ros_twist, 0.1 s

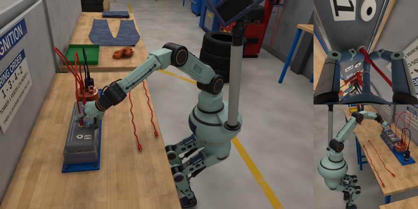R 672 241 146, 63 -28 -72, 66 -29 69, 14, tips 0 -12 129, 13 10 133, -12 10 133. Base. Camera 514 1176 834, -17 -82 -54, -98 16 6

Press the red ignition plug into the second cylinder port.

twist: {linear: {x: -0.014, y: 0.004, z: 0.050}, angular: {x: 0.00, y: 0.00, z: 0.00}}
gripper: {position: 0.000}
thumb: {thumb_x: 0.000, thumb_y: -0.030, thumb_z: 0.020}
index: {index_x: 0.090, index_y: 0.060, index_z: 0.070}
middle: {middle_x: -0.100, middle_y: 0.060, middle_z: 0.070}
cmd_vel: {linear: {x: 0.000, y: 0.000}, angular: {z: 0.00}}
